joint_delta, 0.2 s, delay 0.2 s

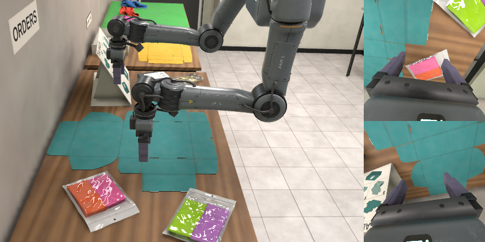R joints 21 0 -5 80 7 -101 -2, 550 -221 231, 0 0 -100, 0 100 0, 94. L joints -4 0 -3 100 -5 -97 8, 410 216 170, 0 0 -100, 0 100 0, 94. Torso joints 647. Base. Camera 329 1256 863, -3 -87 -49, -100 0 5

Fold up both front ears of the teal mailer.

R446507515549494505483460 L466505486516503517510460 B500500500
